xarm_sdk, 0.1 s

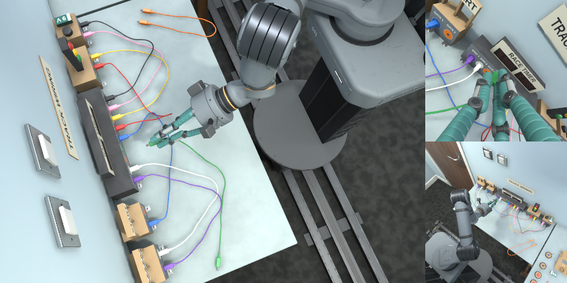R 608 57 157, 88 1 -47, 47 0 88, 14. Base. Camera 575 348 1078, -10 -25 -96, -93 37 0
arm.set_servo_cartesian([608.1, 57.2, 157.2, 118.1, 0.0, 90.3])
arm.set_gripper_position(93)
base.move(0.0, 0.0, 0.0)

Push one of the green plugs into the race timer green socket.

arm.set_servo_cartesian([627.3, 25.7, 121.0, 118.1, 0.0, 90.4])
arm.set_gripper_position(1)
